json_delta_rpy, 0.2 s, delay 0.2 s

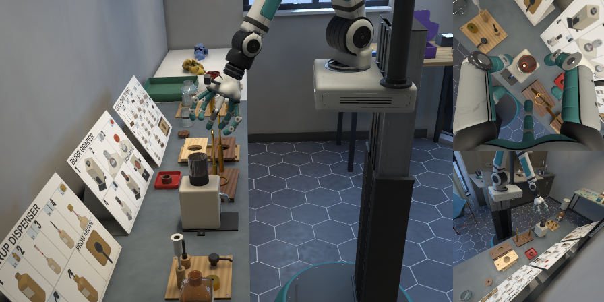R 470 274 338, 42 28 -87, 12 -96 -25, 94, tips 0 -55 146, 52 -17 146, 32 44 146, -32 44 146, -52 -17 146. Base. Camera 213 1560 864, 15 -89 -43, -99 -14 -4

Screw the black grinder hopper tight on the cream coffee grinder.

{"done": true}
